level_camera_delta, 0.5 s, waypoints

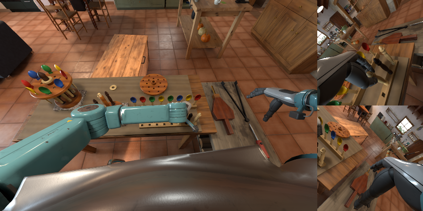R 432 416 248, 0 100 0, -13 0 99, 96, tips 15 -12 123, 21 106 124, 4 106 125. L 129 539 265, 0 100 0, -50 0 -87, 13, tips 15 -32 124, 21 -60 125, 4 -58 125. Base. Camera 682, 0 85 52, 100 0 0

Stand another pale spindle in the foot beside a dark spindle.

R500500500 L464463509500501500487t500490498i499505498m500502499
